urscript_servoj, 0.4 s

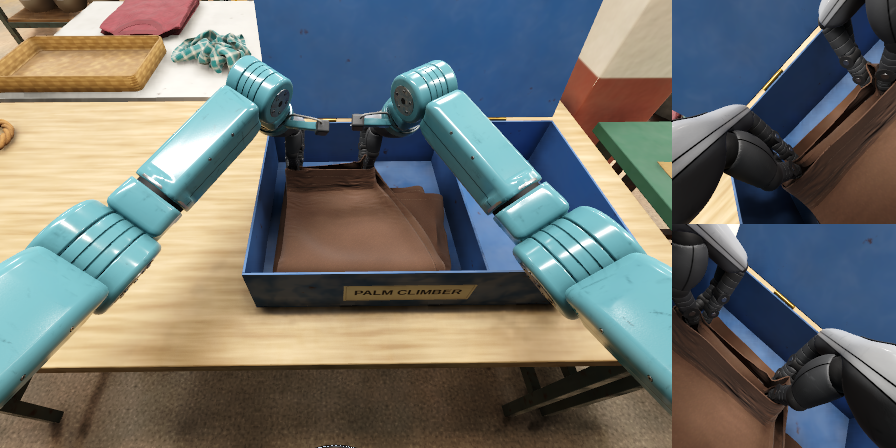R joints 65 6 -40 62 32 -74 27, 654 -59 72, -13 15 -98, 98 16 -11, 0, tips 15 38 125, 22 50 125, 6 51 126. L joints 67 6 -44 63 25 -79 31, 655 81 71, -11 1 -99, -99 8 11, 0, tips 17 -37 124, 22 -49 125, 3 -47 122. Torso joints 270. Base. Head 0 52. Camera 158 0 517, 61 0 -79, 0 -100 0
servoj([1.1393, 0.1044, -0.7028, 1.0865, 0.5656, -1.2935, 0.4782]) # right
rq_move(255) # right
set_thumb([0.015, 0.038, 0.125]) # right
set_index([0.022, 0.050, 0.125]) # right
set_middle([0.006, 0.051, 0.126]) # right
servoj([1.1666, 0.0996, -0.7722, 1.0959, 0.4344, -1.3811, 0.5460]) # left
rq_move(255) # left
set_thumb([0.017, -0.037, 0.124]) # left
set_index([0.022, -0.049, 0.125]) # left
set_middle([0.003, -0.047, 0.122]) # left
set_torso([0.270])
set_base([0.000, 0.000, 0.0000])
set_head([0.0003, 0.9092])

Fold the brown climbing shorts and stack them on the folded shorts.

servoj([1.1423, 0.1033, -0.7028, 1.0623, 0.5629, -1.2796, 0.4658]) # right
set_thumb([0.021, 0.082, 0.100]) # right
set_index([0.018, 0.021, 0.108]) # right
set_middle([0.005, 0.036, 0.117]) # right
servoj([1.1670, 0.1004, -0.7733, 1.0794, 0.4291, -1.3680, 0.5384]) # left
set_thumb([0.021, -0.078, 0.101]) # left
set_index([0.017, -0.020, 0.108]) # left
set_middle([0.005, -0.039, 0.118]) # left
